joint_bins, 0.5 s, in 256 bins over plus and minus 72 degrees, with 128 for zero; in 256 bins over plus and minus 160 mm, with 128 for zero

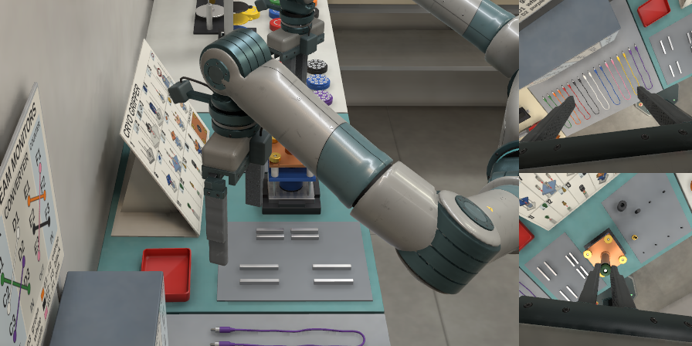R joints 109 26 -89 99 -72 96 98, 571 -81 1044, 0 0 -100, -40 -92 0, 20. L joints 162 64 -134 87 -65 116 -163, 452 560 1211, 0 0 -100, 0 -100 0, 128. Torso joints 609. Base. Camera 105 1450 1979, 27 -77 -58, -94 -34 1

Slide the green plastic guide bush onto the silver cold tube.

127 128 128 128 128 128 128 19 128 128 128 128 128 128 128 255 128 128 128 128
